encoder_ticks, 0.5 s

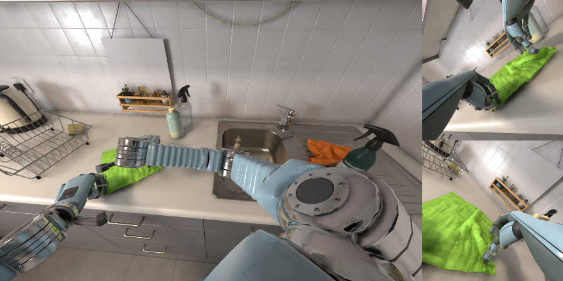R joints 47 31 -40 111 5 -104 71, 572 -115 52, 1 -1 -100, 92 -39 2, 61, tips 16 51 128, 25 128 127, 7 128 127, -11 129 122, -28 131 106. L joints 49 56 -63 119 8 -55 73, 555 73 22, 20 -6 -98, -93 30 -21, 0, tips 16 -79 126, 25 -88 127, 7 -90 127, -11 -90 122, -28 -93 106. Torso joints 414. Camera 105 -54 480, 58 -49 -65, -65 -76 0
2577,2400,1591,3308,2105,859,2853,61,16,51,128,25,128,127,7,128,127,-11,129,122,-28,131,106,2601,2689,1334,3405,2134,1418,2879,0,16,-79,126,25,-88,127,7,-90,127,-11,-90,122,-28,-93,106,414

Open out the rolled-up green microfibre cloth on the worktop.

2544,2395,1570,3284,2075,906,2868,61,16,50,127,25,129,127,7,128,127,-11,129,122,-28,131,107,2600,2689,1334,3405,2134,1418,2879,0,17,-90,121,22,-81,124,6,-85,125,-11,-90,122,-28,-93,106,414
